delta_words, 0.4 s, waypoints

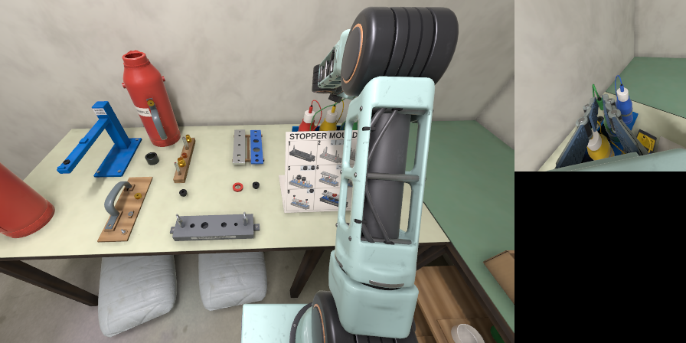R 361 371 759, 63 43 64, 71 0 -70, 13. Base. Head 0 47. Camera 693, 0 73 68, 100 0 0

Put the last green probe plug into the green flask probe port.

R right 41 down 35 away 25 tipaway 1 tipright 1 close 12 B500500500
